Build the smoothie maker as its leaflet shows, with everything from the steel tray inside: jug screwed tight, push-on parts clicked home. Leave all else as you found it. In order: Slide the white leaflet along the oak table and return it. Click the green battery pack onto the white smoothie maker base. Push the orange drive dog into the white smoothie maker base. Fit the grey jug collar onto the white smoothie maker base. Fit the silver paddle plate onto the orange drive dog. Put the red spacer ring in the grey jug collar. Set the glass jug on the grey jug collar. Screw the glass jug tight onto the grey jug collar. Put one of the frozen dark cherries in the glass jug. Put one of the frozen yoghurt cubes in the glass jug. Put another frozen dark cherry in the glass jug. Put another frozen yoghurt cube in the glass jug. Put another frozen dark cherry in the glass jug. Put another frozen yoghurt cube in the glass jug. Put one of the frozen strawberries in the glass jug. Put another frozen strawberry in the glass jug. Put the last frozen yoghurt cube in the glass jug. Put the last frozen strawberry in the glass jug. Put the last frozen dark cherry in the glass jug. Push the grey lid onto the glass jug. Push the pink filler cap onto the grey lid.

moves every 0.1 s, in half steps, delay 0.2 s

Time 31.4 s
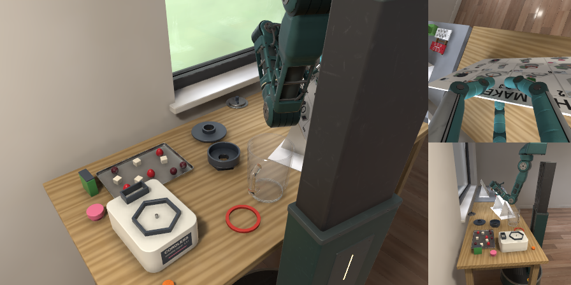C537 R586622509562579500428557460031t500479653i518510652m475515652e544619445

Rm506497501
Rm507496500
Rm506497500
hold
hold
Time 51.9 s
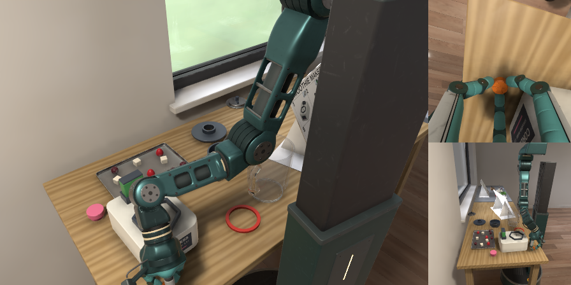C537 R470682356500600500463500593026t500479653i519511653m482510653e520617406

Rt500512495i485491492m515491492
hold
Ri486492493
hold
hold
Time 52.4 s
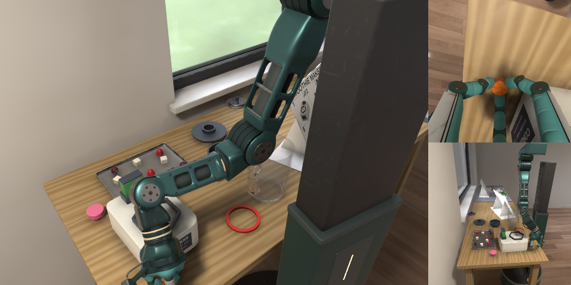C537 R470682356500600500463500593022t500481651i516510651m483510652e520617406

R500488500
R500474500
R500448496
R500426496
R497404507499508502500
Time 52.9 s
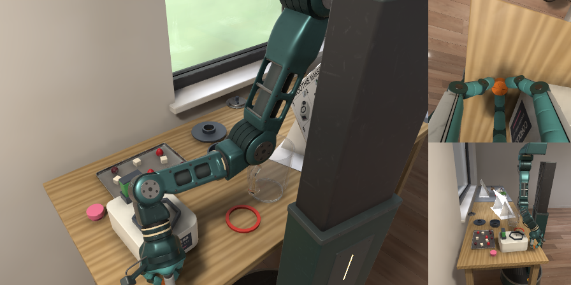C537 R470680356500600500463500593022t500481652i517510651m483510652e520617406

R494398528499518502500
R486408559499530502500
R479430587498538499500
R475460605498542499500
R473484611498542499500
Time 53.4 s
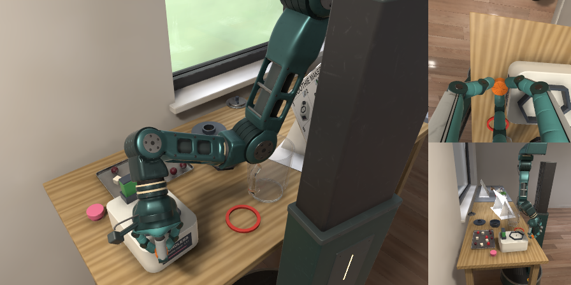C537 R469656362498600499474501597022t500481652i517510651m483510652e521618409

R476506599497538501500
R481516579499532502500
R487516551499522502500
R492512532500512500500
R497508516
